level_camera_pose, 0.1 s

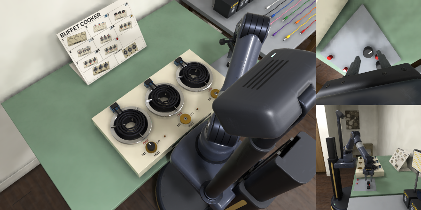R 405 1066 896, 0 100 -1, -26 1 96, 51. Base. Camera 1118, 0 87 50, 100 0 0
R601766474500600499474501596051 B500500500

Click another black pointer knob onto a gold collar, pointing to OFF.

R601767474500600499474500597051
